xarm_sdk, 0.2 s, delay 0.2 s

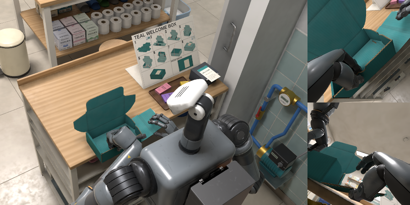R 431 -180 55, 82 50 -27, 26 9 96, 56, tips 17 9 124, 27 82 125, 6 82 125, -16 83 121. L 411 27 60, -6 0 -100, -99 15 6, 0, tips 17 -39 122, 24 -53 125, 6 -51 124, -13 -48 121. Base. Camera -357 536 1357, 51 -45 -73, -57 -81 10
right.set_servo_cartesian([431.2, -180.1, 55.4, 105.8, -3.4, 120.4])
right.set_gripper_position(499)
right.move_thumb(16.6, 9.3, 123.5)
right.move_index(26.8, 82.0, 124.5)
right.move_middle(5.6, 82.3, 124.8)
right.move_ring(-15.8, 82.5, 121.2)
left.set_servo_cartesian([411.3, 26.9, 59.8, 176.5, -0.8, -98.7])
left.set_gripper_position(0)
left.move_thumb(16.7, -39.2, 122.5)
left.move_index(24.0, -53.3, 124.6)
left.move_middle(5.6, -51.4, 124.1)
left.move_ring(-12.7, -48.3, 120.8)
base.move(0.0, 0.0, 0.0)

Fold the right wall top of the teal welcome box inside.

right.set_servo_cartesian([436.3, -176.0, 117.4, 111.3, -7.5, 133.9])
right.set_gripper_position(479)
right.move_thumb(17.5, 12.0, 123.5)
right.move_index(27.1, 82.2, 124.5)
right.move_ring(-16.1, 82.2, 121.2)
left.set_servo_cartesian([411.0, 26.8, 58.6, 176.3, -0.7, -98.7])
left.move_thumb(22.1, -74.1, 102.4)
left.move_index(22.0, -28.4, 110.8)
left.move_middle(5.6, -45.5, 121.4)
left.move_ring(-12.7, -42.0, 117.6)
